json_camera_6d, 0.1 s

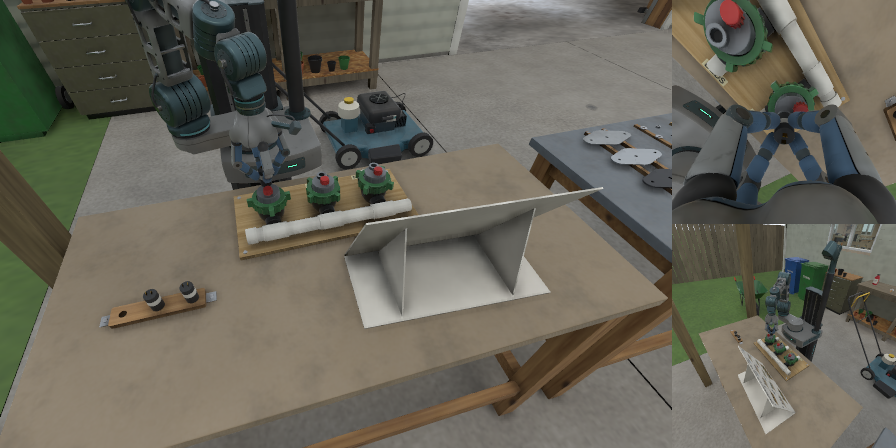R -171 -125 814, 1 69 72, -91 31 -28, 22, tips 0 -20 156, 21 0 157, 0 21 156, -20 0 156. Base. Camera 647, -1 -70 -72
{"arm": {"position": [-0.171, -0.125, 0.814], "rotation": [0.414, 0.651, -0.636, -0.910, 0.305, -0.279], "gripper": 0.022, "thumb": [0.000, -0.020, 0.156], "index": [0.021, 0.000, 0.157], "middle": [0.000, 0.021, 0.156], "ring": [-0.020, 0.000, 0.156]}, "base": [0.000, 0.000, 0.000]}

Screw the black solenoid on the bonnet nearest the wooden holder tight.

{"arm": {"position": [-0.171, -0.125, 0.814], "rotation": [0.421, 0.651, -0.632, -0.907, 0.310, -0.285], "gripper": 0.008, "thumb": [0.000, -0.018, 0.156], "index": [0.018, 0.000, 0.156], "middle": [0.000, 0.018, 0.155], "ring": [-0.017, 0.000, 0.155]}, "base": [0.000, 0.000, 0.000]}
